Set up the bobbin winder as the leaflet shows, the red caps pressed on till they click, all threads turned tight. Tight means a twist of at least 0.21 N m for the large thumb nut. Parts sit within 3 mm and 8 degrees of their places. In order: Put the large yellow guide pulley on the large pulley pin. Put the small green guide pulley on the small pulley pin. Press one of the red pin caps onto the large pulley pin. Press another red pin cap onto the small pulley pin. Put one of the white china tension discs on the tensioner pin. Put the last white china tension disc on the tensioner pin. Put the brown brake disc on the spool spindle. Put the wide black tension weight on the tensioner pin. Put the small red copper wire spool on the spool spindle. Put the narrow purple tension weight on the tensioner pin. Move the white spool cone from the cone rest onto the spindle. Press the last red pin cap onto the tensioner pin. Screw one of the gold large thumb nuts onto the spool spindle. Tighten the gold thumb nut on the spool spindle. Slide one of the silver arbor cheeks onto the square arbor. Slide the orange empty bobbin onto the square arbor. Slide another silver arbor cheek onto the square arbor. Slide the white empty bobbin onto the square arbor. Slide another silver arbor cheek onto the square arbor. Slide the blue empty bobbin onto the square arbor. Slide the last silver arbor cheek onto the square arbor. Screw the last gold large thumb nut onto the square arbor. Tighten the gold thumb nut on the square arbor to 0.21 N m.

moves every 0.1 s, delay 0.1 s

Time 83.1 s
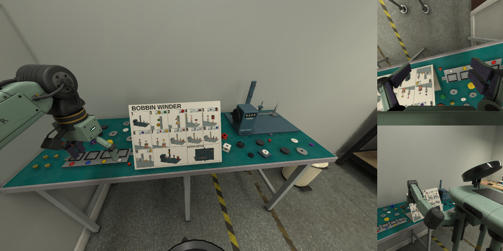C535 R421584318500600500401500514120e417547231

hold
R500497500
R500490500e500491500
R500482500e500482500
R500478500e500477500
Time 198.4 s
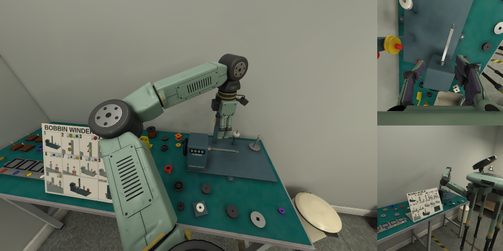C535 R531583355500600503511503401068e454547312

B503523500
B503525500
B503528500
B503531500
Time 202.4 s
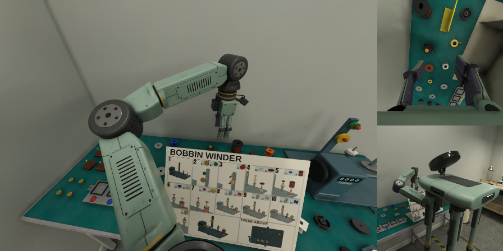C535 R531583355501600503511503401068e453547312

hold
R495506502499500500500
R489513504498500501500
R480523507496499502500
R473529509494499502500
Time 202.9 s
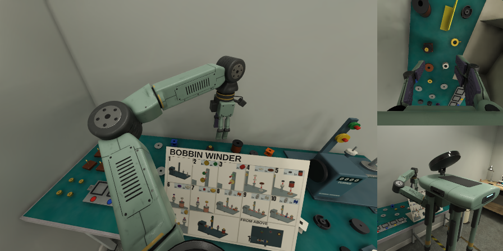C535 R528587356500600501511501401068e451550312

R468535511494499502500
R467536512495499502500
R466536513497499501500
R465535516
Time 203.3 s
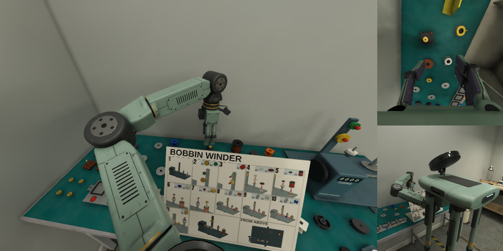C535 R516599360497600494513494401068e447556311

R464534518503499499500
R467532518505500498500
R473533515505500498500
R481534512504500499500
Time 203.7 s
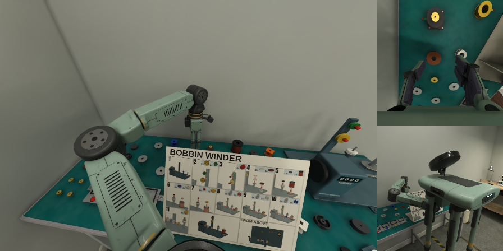C535 R501615368499600497513497401068e437567306

R490530507503500499500
R497520502
R499509500
R500503500
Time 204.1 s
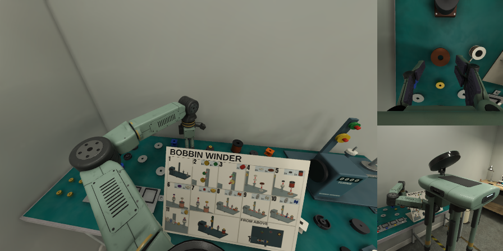C535 R497626370500600500514500401068e434572305

hold
hold
R501506499
R501513499
